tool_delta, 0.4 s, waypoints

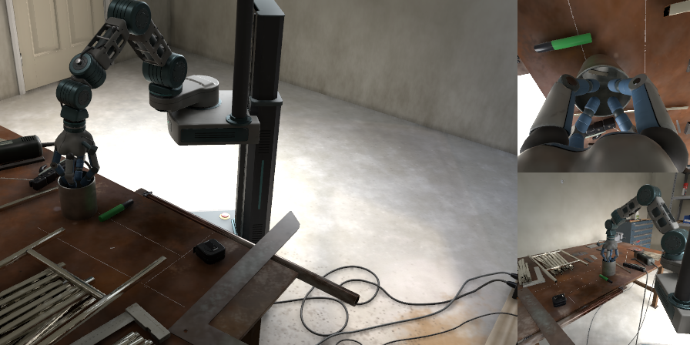R -471 891 1427, -6 100 -6, -100 -6 1, 28, tips 0 -23 158, 24 0 158, 0 23 157, -24 0 157. Camera 1002, 3 50 86, 100 -7 0

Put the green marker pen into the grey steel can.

R494482460495506498504t500498500i500500500m500502500r498500500
